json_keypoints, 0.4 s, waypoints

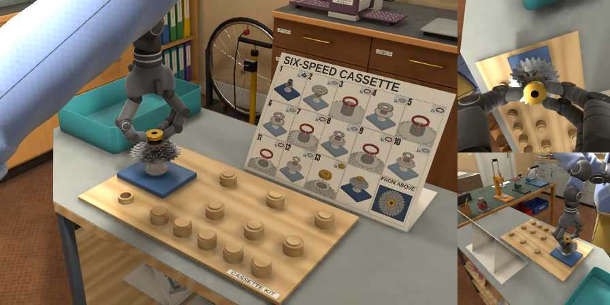R 701 -355 123, 0 -1 -100, 72 -69 1, 33, tips 0 -29 158, 15 27 160, -15 26 160. Base. Camera -315 -760 691, 85 19 -49, 23 -97 1
{"arm": {"points": [701.3, -354.0, 243.1, 682.2, -336.5, 122.9, 720.5, -373.3, 123.2], "thumb": [0.0, -28.8, 158.3], "index": [15.2, 27.4, 159.9], "middle": [-15.2, 26.2, 159.7]}, "base": [0.0, 0.0, 0.000]}

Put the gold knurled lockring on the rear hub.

{"arm": {"points": [703.8, -354.8, 235.2, 688.6, -341.7, 115.4, 716.1, -368.2, 115.1], "thumb": [0.0, -24.1, 156.4], "index": [15.2, 23.5, 158.4], "middle": [-15.2, 22.4, 158.3]}}
